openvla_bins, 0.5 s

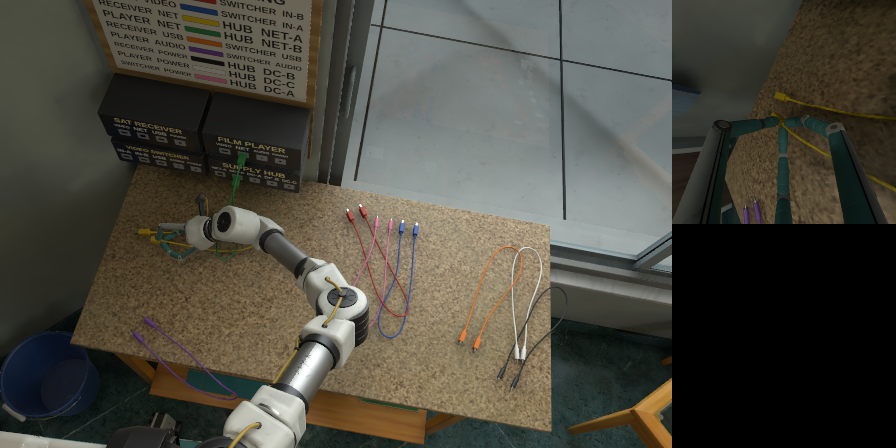R -444 43 1467, -76 14 64, 62 48 63, 7, tips 0 -15 199, 7 3 200, -7 3 200. Base. Camera 1419, 8 -44 -89

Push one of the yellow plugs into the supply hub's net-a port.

131 125 123 128 128 128 7 128 128 128 133 129 130 123 129 130 128 128 128
